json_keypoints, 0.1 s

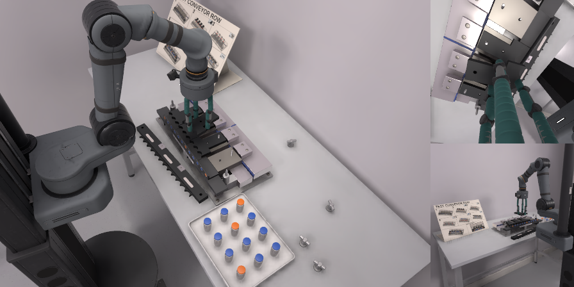R 473 63 972, -1 1 -100, -19 -98 -1, 52. Base. Camera 209 -660 1746, 27 60 -75, 92 -40 1
{"arm": {"points": [473.9, 61.6, 1092.3, 480.0, 98.0, 972.6, 466.2, 27.8, 972.0]}, "base": [0.0, 0.0, 0.000]}

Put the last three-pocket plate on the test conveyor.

{"arm": {"points": [482.8, 2.1, 1085.3, 491.8, 32.0, 965.3, 473.4, -27.9, 965.3]}}
